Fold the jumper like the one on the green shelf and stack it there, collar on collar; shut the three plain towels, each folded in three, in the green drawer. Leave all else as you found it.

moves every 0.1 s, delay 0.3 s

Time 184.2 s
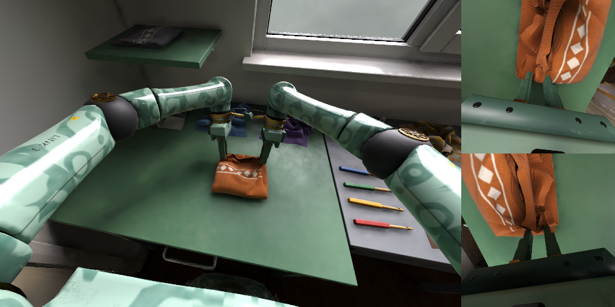C552 R532621338485591462508540591022e577558297 L496621343504591458483460410022e444553316 E508552

R503492516512501498500 L502491515512499498500
R503489513512501498500 L500489513512498498503
R504488507509501499500 L498488508509499499500
R505489502506501500504 L497489504506500499500
R506489500505501500500 L496489501505499499500
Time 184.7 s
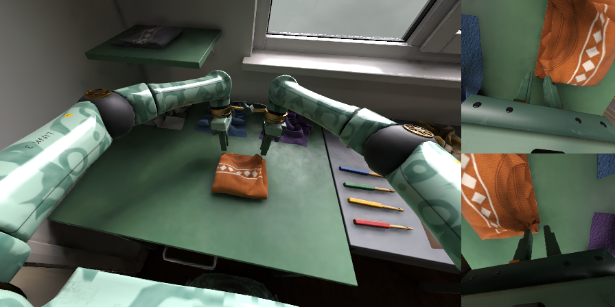C552 R533619347488597478510524597022e577556298 L497618352507597475484477404022e442551316 E508552

R508489499504501499500 L495489500504499499503
R509488496504500499500 L493489500504500500500e487489500
R510489495504500499504 L493489499504500500500
R512489494504500500500 L493489498504499499500
R512489492504500500500 L491489497504499499504
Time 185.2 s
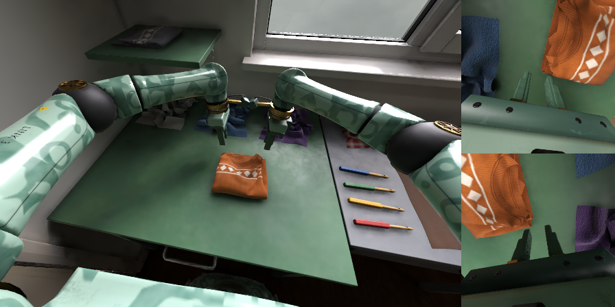C552 R536613349489599490512511599026e586553296 L495613355509599488485489402028e435547317 E508552

R513489488504501499500 L489489495504500499500
R514489487503501499503 L489489494504500500500
R512491488502500500500 L491491494503500500500
R509494490502500500500 L493494495502500500500
R505497494 L496496497
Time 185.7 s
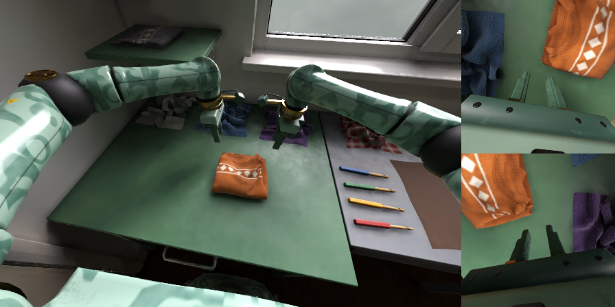C552 R542607345490599498513503599030e597550292 L491607353510599496486497401032e426542316 E508552

hold
hold
hold
R500499499
hold
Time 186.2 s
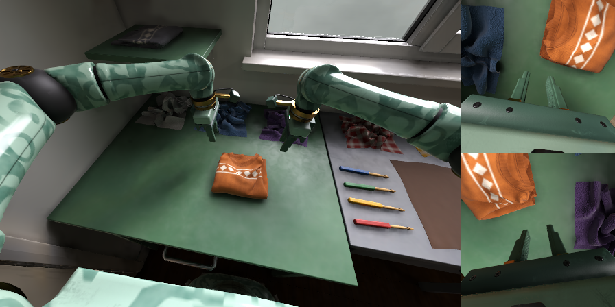C552 R547604341490600502513500599033e603549289 L488604352510599499486501401032e421540314 E508552

R503499498500501500500 L501500495500500499503
R508498494501503499500 L503499488501500498500
R515497489502506498504 L506499479502500497503
R522496484502509497500 L510499471502500496500
R525496481502511496500 L512499466502500496504
R525496479502511496500 L513499466502500495500
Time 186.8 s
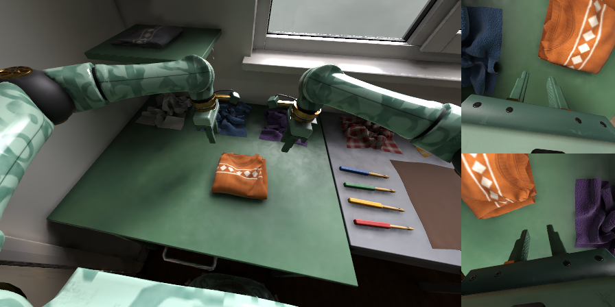C552 R548604340491600502515499599033e605548288 L488604349511599500486501401035e420540314 E508552

R525496478502510496504 L513500467502500495500
R525496478502510496500 L513500469502500495500
R525496477502511498500 L514501470502500495504
R523496475502510499500 L514503471502500495500
R523497473502509500500 L515506471502501495500
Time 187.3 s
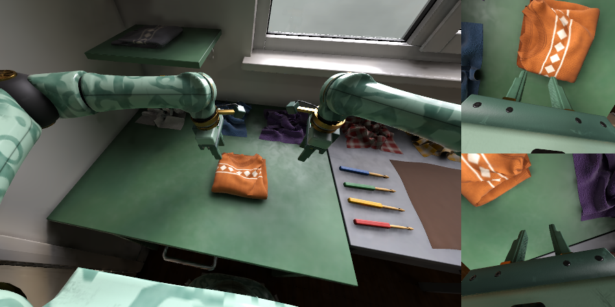C552 R561602330498600508533493594041e617545279 L495604333519598504486507401042e415541312 E508552

R522497473503509501500 L515509473502501494500
R521497472503510501500 L515511475502501494503
R521496471502510501500 L515513476502501494500
R519497473502508500500 L514513478502500495500
R514498479502506500500 L511510484502500496500
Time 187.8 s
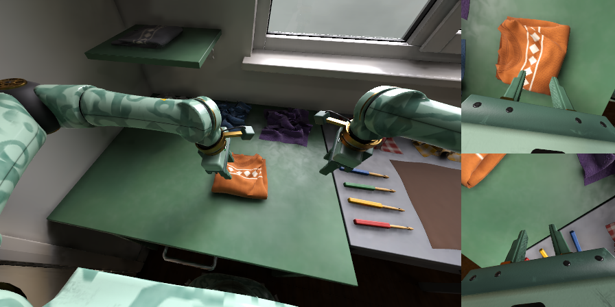C552 R573600317501599514550488586041e629543264 L503607318529595508487513402046e415545312 E508552

R509499486501504500500 L507507491
L503503496
hold
hold
hold
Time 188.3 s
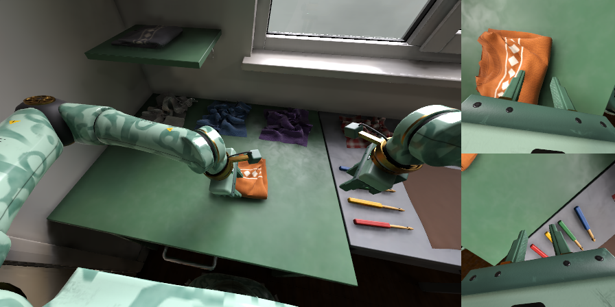C552 R582599305502598518561484578041e637541249 L509613308536593511487517402049e418552312 E508552

L500502501
L499505503
L499508504
L500509504501501500500
L500510503
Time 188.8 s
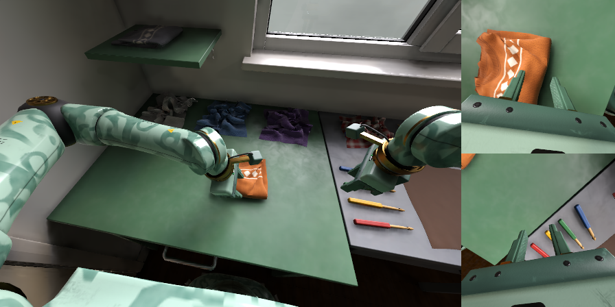C552 R582599305503598517561485578041e637541249 L509613308536593511487517402049e419553312 E508552

L500511502
L500511501
L500511500
L500509499
L500506499
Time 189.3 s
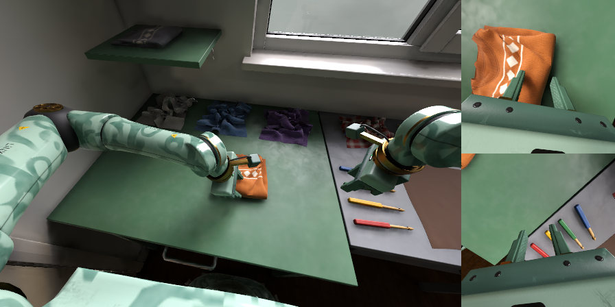C552 R582599305503598517561485578041e637541249 L509618310536593511486517403049e419556311 E508552

L499503500
hold
hold
hold
hold
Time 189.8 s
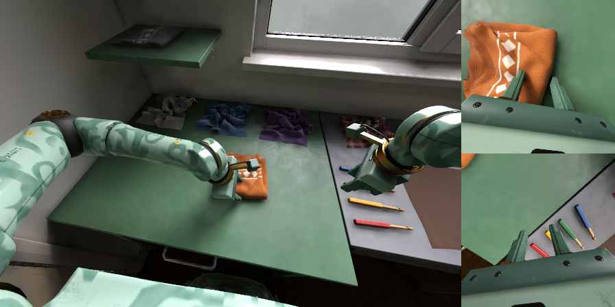C552 R582599305503598517561485578041e637541249 L509623310536593512486518403049e418559311 E508552

hold
L501501500
hold
L501501499
L500501499
L500502500
L501502500
hold
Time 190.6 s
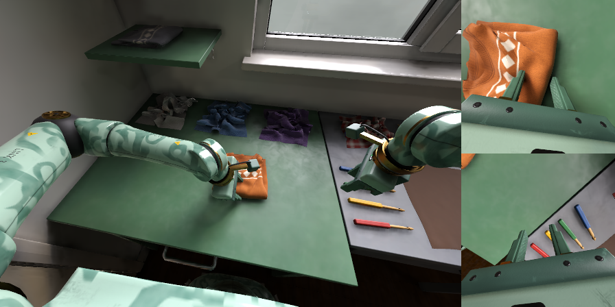C552 R582599305503598517561485578041e637541249 L509623310536593512486518403049e419559311 E508552

hold
hold
L500501500
hold
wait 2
L500500500500500500497
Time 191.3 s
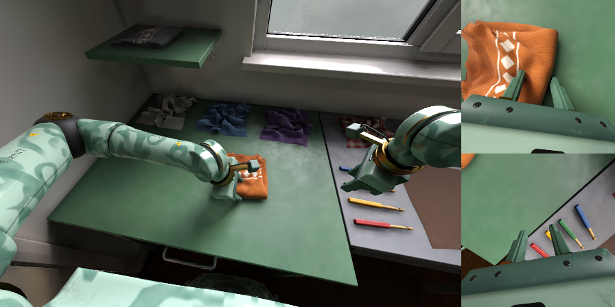C552 R582599305503598517561485578041e637541249 L510624310536593512486518403049e419560310 E508552

hold
L501501501500500500496
L501501501
L501500501500499500497
L500500502
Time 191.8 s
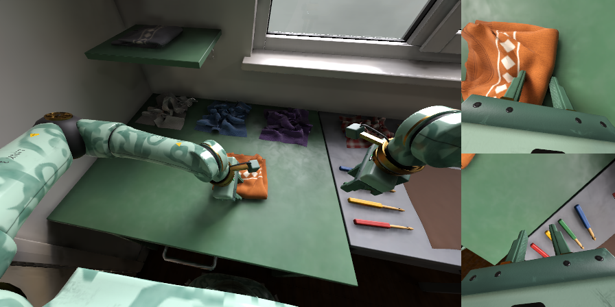C552 R582599305503598517561485578041e637541249 L510624311536593512486518403042e419560310 E508552

L500501502500500500496
L500501502
L501500501500500500496
L501500502
L501501502500500500496
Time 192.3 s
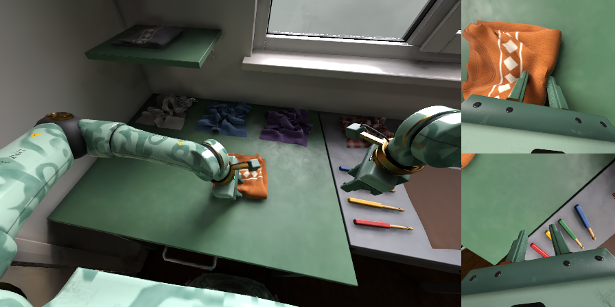C552 R582599305503598517561485578041e637541249 L510625311536593512487518403035e420560311 E508552

hold
L500501502500500500495
hold
L500501502500500500496
L501501502
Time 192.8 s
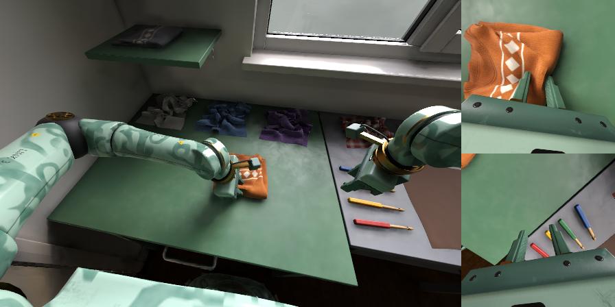C552 R582599305503598517561485578041e637541249 L511625312536592512487518403024e420560311 E508552

L501501503500500500495
hold
L500501502500500500495
L500501502
L500501503500500500493
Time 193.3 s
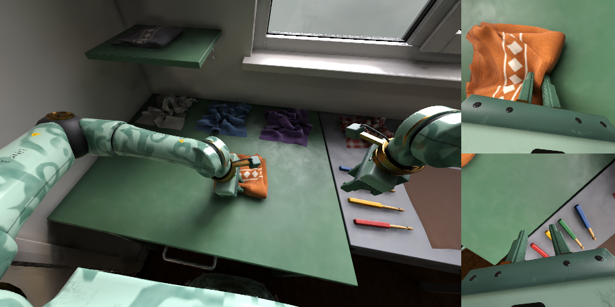C552 R582599305503598517561485578041e637541249 L511624313536592512487518402017e420560311 E508552

L500501504500500500493
L500501505500500500494
L500501505500500500494
L500501503500500500495
hold
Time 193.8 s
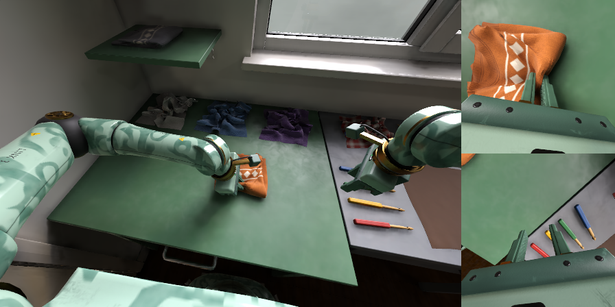C552 R582599305503598517561485578041e637541249 L511624315537592512487517402010e420560311 E508552

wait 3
L500497501
L500493502501500500500
L499489503502500500500
L499484504503500500500
L500482504503500501500
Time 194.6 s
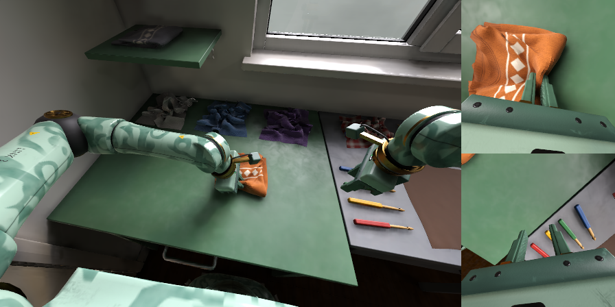C552 R582599305503598517561485578041e637541249 L511623316537592512487518402010e420559311 E508552

L500483504502500501500
L501483505502500500500
L501483506502500499500
L501483507
L501483507502500500500
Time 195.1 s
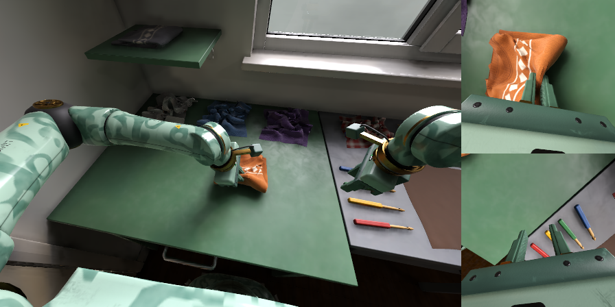C552 R582599305503598517561485578041e637541249 L511614318536592516487522403010e420553312 E508552

L501483508502500500500
L501483508502500500500
L501483509502500500500
L501484508502500500500
L501484508503500499500
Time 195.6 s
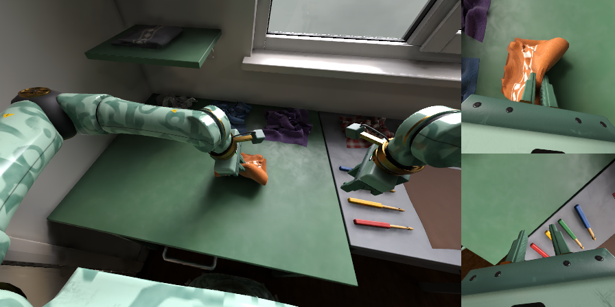C552 R582599305503598517561485578041e637541249 L511605323537591519487525404010e420548313 E508552

L501484508
L501483509502500500500
L502483510502500500500
L502484510503500500500
L501485509503500500500
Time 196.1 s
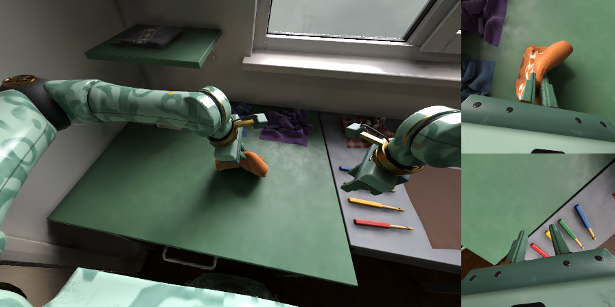C552 R582599305503598517561485578041e637541249 L512598327537590522487528405010e420544314 E508552

L501484509503500499500
L501483509
L501483507502500500500
L501483506503500500500
L500483504502498500500
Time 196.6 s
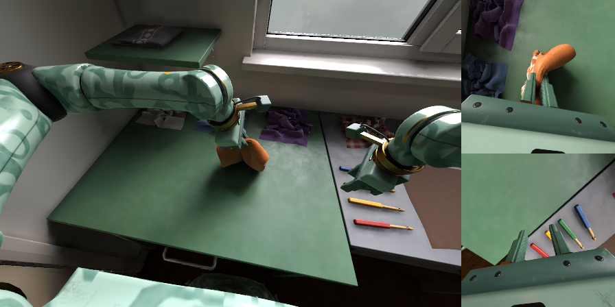C552 R582599305503598517561485578041e637541249 L513589332538589526487532406010e420539314 E508552

L499482504502496500500
L499482504502495500500
L499482503502494500500
L498482503501494500500
L498482502501495500500
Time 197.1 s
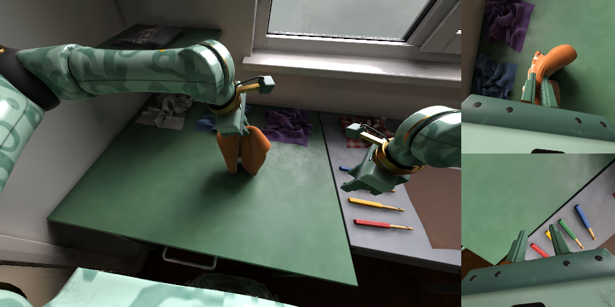C552 R582599305503598517561485578041e637541249 L513580336537588530491536407010e421533314 E508552

L498485501502496499500
L498489500
L499493500501499500500
L500497500500499500500
hold
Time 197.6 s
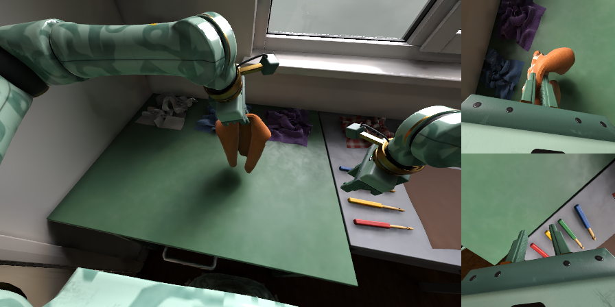C552 R582599305503598517561485578041e637541249 L512572337534587535499538407010e421526314 E508552

hold
hold
hold
hold
hold
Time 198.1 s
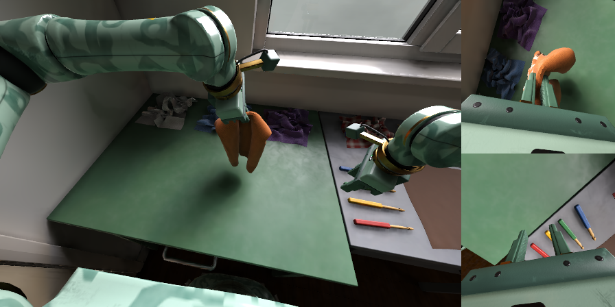C552 R582599305503598517561485578041e637541249 L512571337534587535500538407010e421525314 E508552

hold
hold
hold
hold
hold
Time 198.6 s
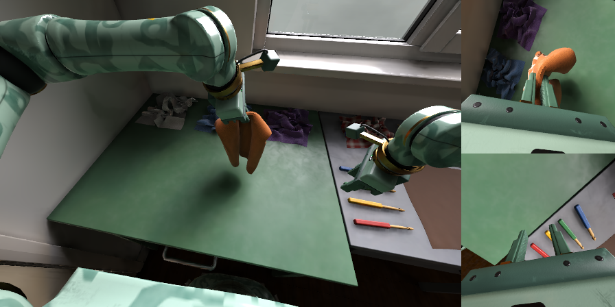C552 R582599305503598517561485578041e637541249 L512571337534587535500538407010e421525314 E508552

hold
hold
hold
B499500500
B491499500
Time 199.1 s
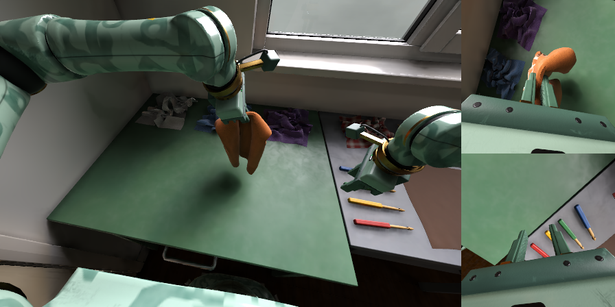C552 R582599305503598517561485578041e637541249 L512571337534587535500538407010e421525314 E508552

B477499500
B462498500
B451497500
B445497500
B444497500
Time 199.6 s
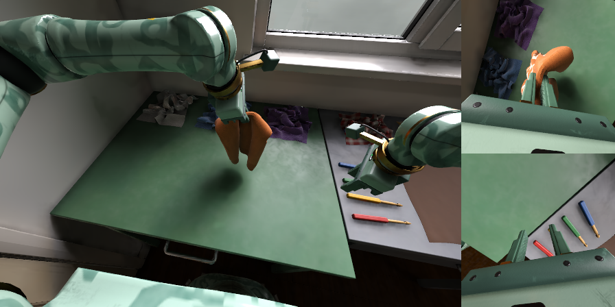C552 R582599305503599517561485578041e637541250 L512571337534587535500537407010e421525315 E508552

B445497501
B453497501
B464498500
B479499500
hold
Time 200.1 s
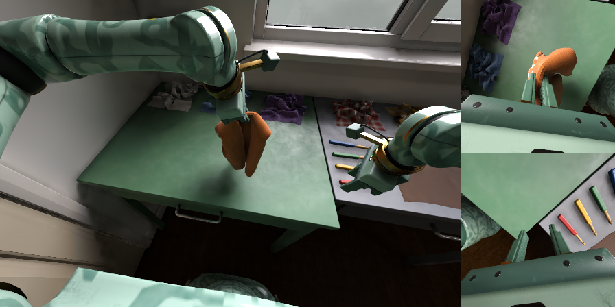C552 R582599305503598517561485578041e637541252 L512571337534587535500538407010e422526317 E508552

hold
hold
hold
hold
hold
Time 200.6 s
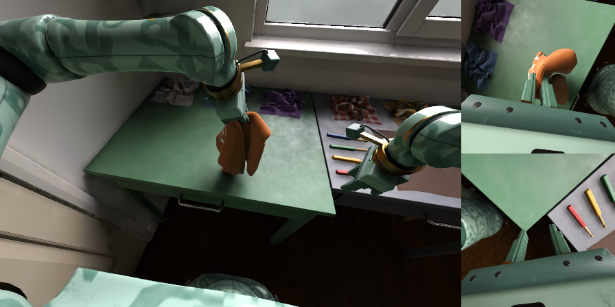C552 R582599305503598517561485578041e637541249 L512571337534587535500537407010e421525313 E508552

hold
hold
hold
hold
L499499499499498499500
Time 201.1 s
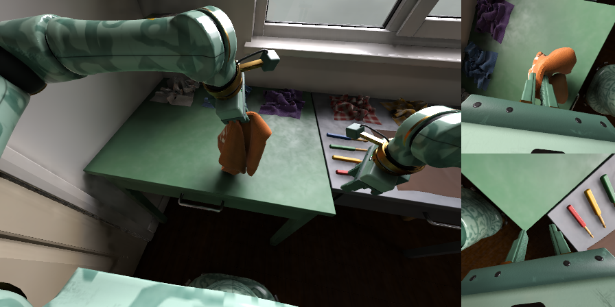C552 R582599305503598517561485578041e637541249 L512571337534587535500538407010e421525314 E508552

L498498499497496499500
L496498499496493499500
L495498499494491498500
L495498500494491497500
L495497500494491497500
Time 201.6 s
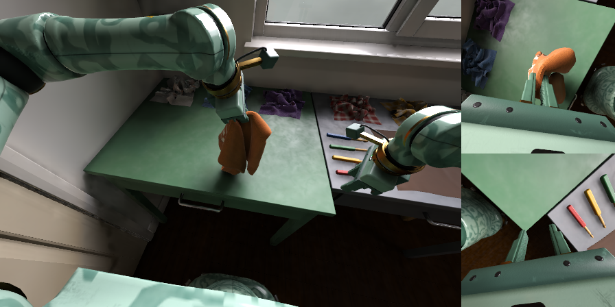C552 R582599305503598517561485578041e637541249 L512571337533588534504535406010e421525313 E508552

L495498499493491498500
L495498498493490498500
L495498498493490498500
L495498499493491498500
L496499499493491498500
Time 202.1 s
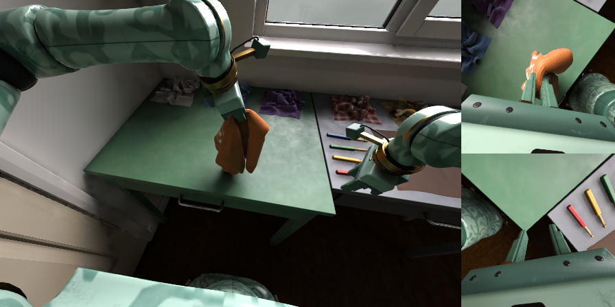C552 R582599305503598517561485578041e637541249 L509570337532590529521523405010e420523313 E508552

L496499498493490498500
L496498498494491498500
L495498498494491497500
L495499498493491497500
L495499498493490498500
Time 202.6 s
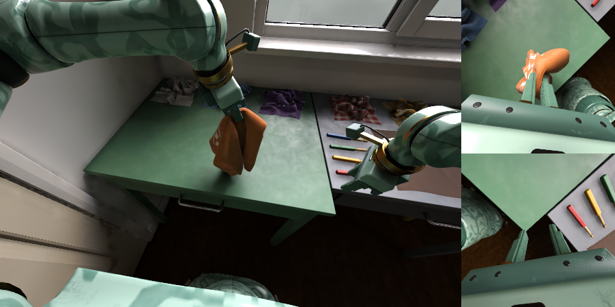C552 R582599305503598517561485578041e637541249 L506569336531592522540509409010e418521312 E508552

L496499498493490498500
L496499498493491498500
L496499498494491497500
L496499499495490497500
L497499499495490496500
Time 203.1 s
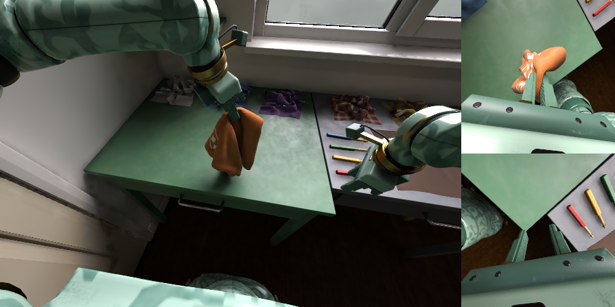C552 R582599305503598517561485578041e637541249 L504569336532593517554497416010e417521311 E508552

L497499499496490496500
L496499498497490495500
L496499498497490495500
L497499499497490495500
L497500499497490495500
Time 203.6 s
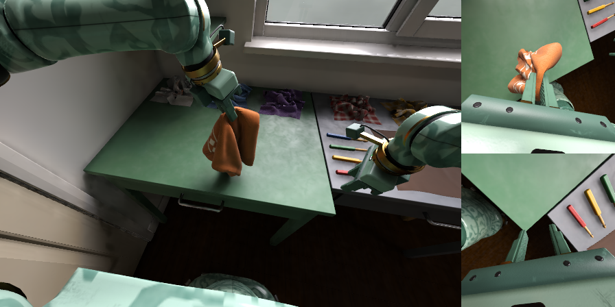C552 R582599305503598517561485578041e637541249 L503569335535593515567486427010e414521310 E508552

L496500498497490495500
L496500498497490495500
L497499499497489495500
L497499498497489495500
L497500498497490496500
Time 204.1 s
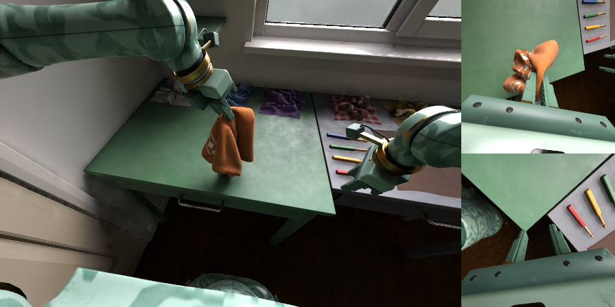C552 R582599305503598517561485578041e637541249 L501569334541590517578476442010e409522308 E508552

L496500498497490495500
L496500498497490495500
L497500498497490495500
L497500498497490495500
L497501497496490495500
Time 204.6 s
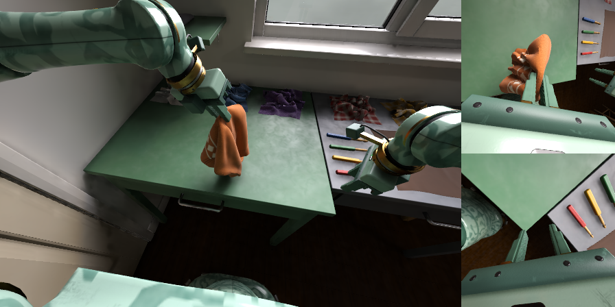C552 R582599305503598517561485578041e637541249 L499569334545587520585466459010e405523306 E508552

L496501497496490495500
L496501498497490495500
L497501498498492496500
L498500499498494498500
L499500499499497499500
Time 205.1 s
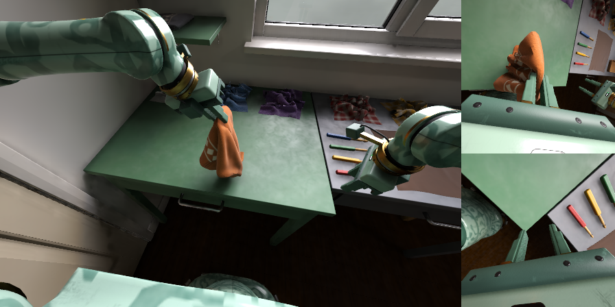C552 R582599305503598517561485578041e637541249 L497570333549584524587456478010e401524304 E508552

L500499499
hold
hold
hold
hold
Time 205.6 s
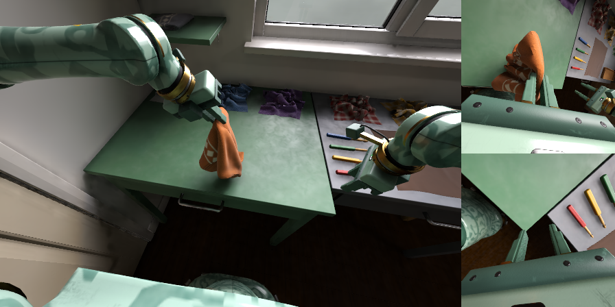C552 R582599305503598517561485578041e637541249 L497570332549583526587453485010e399524303 E508552

hold
hold
hold
hold
hold
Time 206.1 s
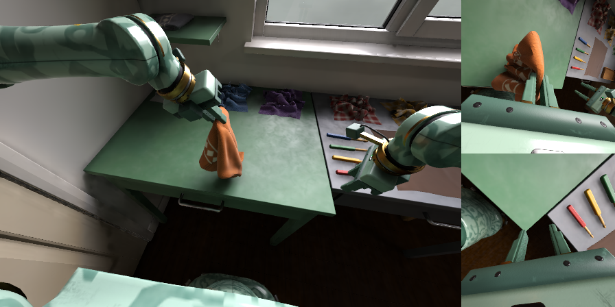C552 R582599305503598517561485578041e637541249 L497570332549583526587453484010e399524303 E508552

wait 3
L499500500500499500500
L496500502499499502500
L493500504499500505500
L489500507499501508500
L486501510499500510500
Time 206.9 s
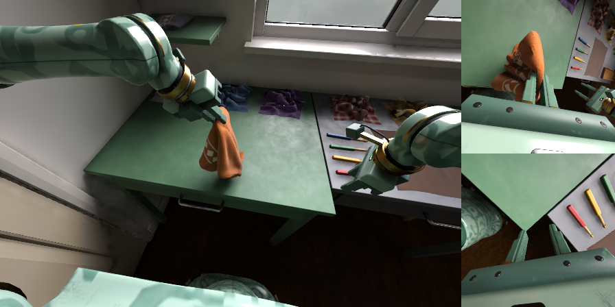C552 R582599305503598517561485578041e637541249 L497570333549583526587453485010e399524303 E508552

L485501510498500511500
L486501510498500512500
L488501510498501512500
L489502510498501512500
L491502509499500512500
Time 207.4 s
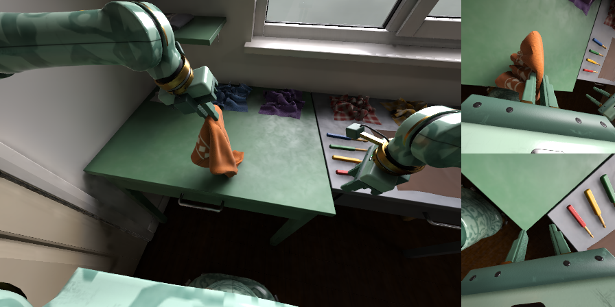C552 R582599305503598517561485578041e637541249 L490571337537590523593466485010e401521303 E508552

L493503508499500512500
L495503508499500512500
L496504509499500512500
L497507509499500512500
L497509509499500512500
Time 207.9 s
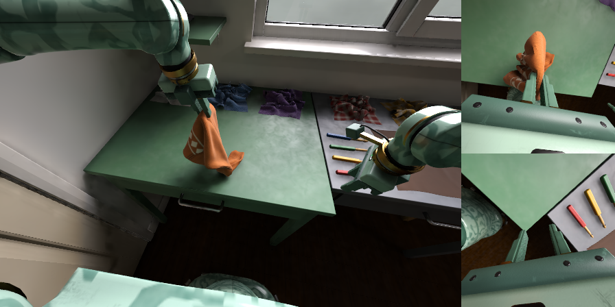C552 R582599305503598517561485578041e637541249 L485573342517597520598486484010e408516306 E508552

L498511509500500512500
L498512507500499511500
L499513504500499510500
L500512501500500509500
L503513499499500508500
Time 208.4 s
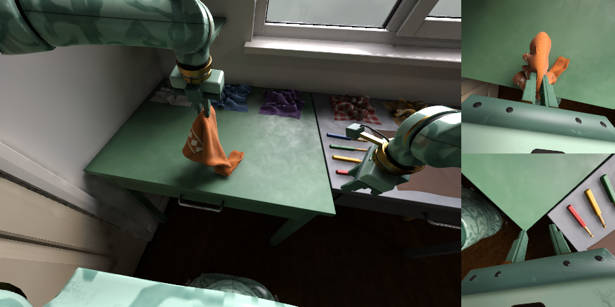C552 R582599305503598517561485578041e637541249 L483577347496598517598507483010e419514310 E508552

L508513498499499506500
L512514498500499506500
L514514497500500506500
L516514497500500505500
L517514497500500505500
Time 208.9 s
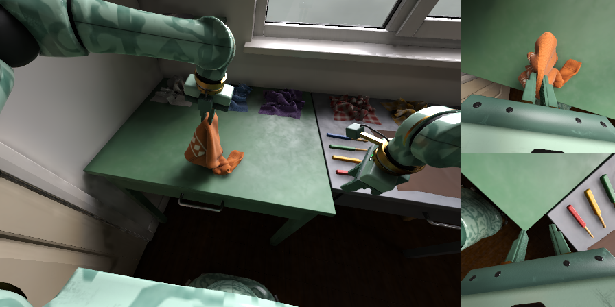C552 R582599305503598517561485578041e637541249 L485584348480597516596522484009e430515313 E508552

L517514497500500506500
L516514496499499505500
L515514496500499504500
L513513498500500504500
L513514497500500504500
